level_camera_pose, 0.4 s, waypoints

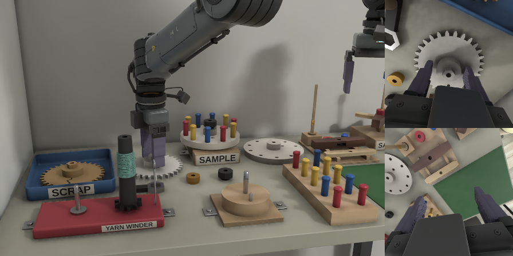R 409 203 927, 0 100 0, 98 0 -18, 94. L -92 361 898, 0 100 0, -43 0 90, 60. Base. Camera 388, 0 31 95, 100 0 0
R602551482500600500598500482094 L477590474500600500457500590060 B500500500

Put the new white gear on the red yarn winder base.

L477592475500600500456500590020
